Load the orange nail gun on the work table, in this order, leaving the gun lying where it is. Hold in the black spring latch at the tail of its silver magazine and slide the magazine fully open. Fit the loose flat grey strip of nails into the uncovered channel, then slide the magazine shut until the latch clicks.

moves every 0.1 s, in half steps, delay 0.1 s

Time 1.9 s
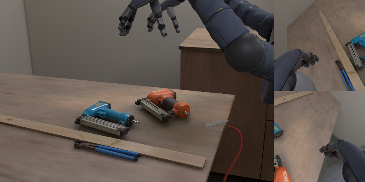C521 R525587644500600500406500533096t515488623i521606624m504606625r487607622l472604602e594566697 L504565532500600500594500467096t515512623i521394624m504394625r487393622l472396602e562566471

hold
Rm500498500
Ri498500500m500481499r500489501l500498501
Ri496500500m500456485r500458494l502476507
Ri495500500m502444462r502436467l506446496
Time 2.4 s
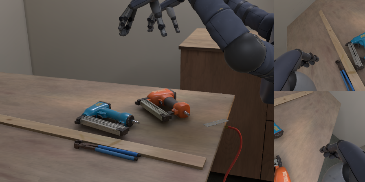C521 R525587644500600500406500533096t515488623i520606624m504596625r487601622l472603603e594566697 L504565532500600500594500467096t515512623i521394624m504394625r487393622l472396602e562566471

Ri496500500m502457456r503447447l507438468
Rm502480467r502475452l504460454
L500500500
Rm500498493r500500493l501500485
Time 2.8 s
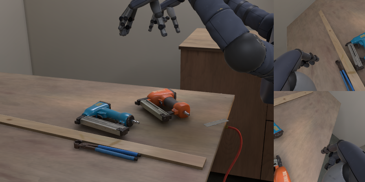C521 R525587644500600500406500533072t515488623i516605624m506544580r490540571l478538570e594566697 L504565532500600500594500467096t515512623i521394624m504394625r487393622l472396602e562566471

Rt500501500i500497501m500500495r500500497l501500494
R499512488500494500500t500509501i500486501l501500496
R499530468500486500500t500512501i500484499
R500552448500480500500t500514500i500486496
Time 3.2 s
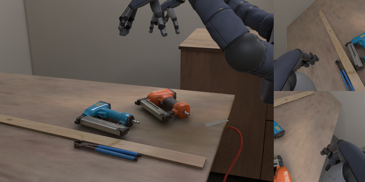C521 R525589642500600500405500530062t515493624i515596626m506543574r490540566l479539560e594566697 L504565532500600500594500467096t515512623i521394624m504394625r487393622l472396602e562566471

R499568434500474500500t500512494i500488485
R496574424500468500500t500513487i500490484
R496576422500468500500t501513489i500496497
R498576424500468500500t500509496i500496500m500500498r500500499l500500498
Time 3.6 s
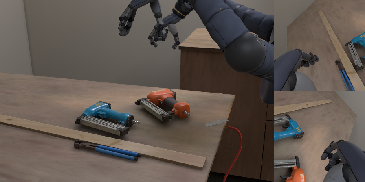C521 R525603627500600500401500510036t515510616i516579610m506544574r490540566l479539560e588573695 L504565532500600500594500467096t515512623i521394624m504394625r487393622l472396602e562566471

R498576424498468500500t500503493i500499497m501500500r500500501l501500500
R498576424498468500500t499502497i500497497r500501500
R498576424500468500500t500507496i501494498m500500498r500501498l500500498
R498576424500468500500t500499501i500500499m500500501r501500500l499500500
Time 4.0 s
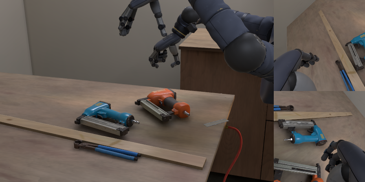C521 R524622608501600500401501483028t515517610i516576611m507544573r490541565l479539559e579584687 L504565532500600500594500467096t515512623i521394624m504394625r487393622l472396602e562566471

R496576424498470502500t500503500i501496497m500500499r500500499l500500499
R497578426498470502500t501496497i500504497m500500502r500500502l500500502
R499580430500470500500
R499578446500478500500t500497498r500500501
